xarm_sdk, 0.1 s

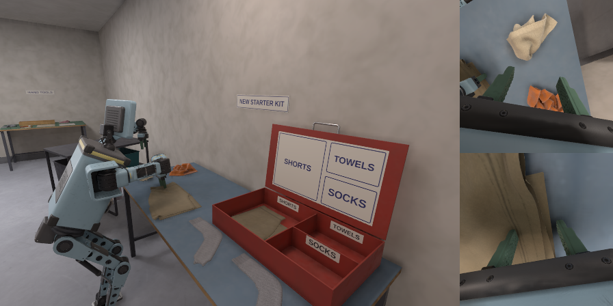R 491 108 836, 15 -6 -99, -1 100 -6, 64. L 454 417 1093, 1 0 -100, 58 82 0, 70. Base. Camera -94 -1556 1561, 58 78 -26, 80 -59 1
right.set_servo_cartesian([490.9, 108.1, 835.7, -176.5, 8.5, -178.7])
right.set_gripper_position(491)
left.set_servo_cartesian([454.3, 416.7, 1093.4, 179.8, 0.7, 144.7])
left.set_gripper_position(539)
base.move(0.0, 0.0, 0.0)

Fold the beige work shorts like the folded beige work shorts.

right.set_servo_cartesian([491.3, 105.1, 831.7, -176.5, 8.1, -178.7])
right.set_gripper_position(391)
left.set_servo_cartesian([454.8, 417.0, 1093.2, 179.8, 0.7, 144.7])
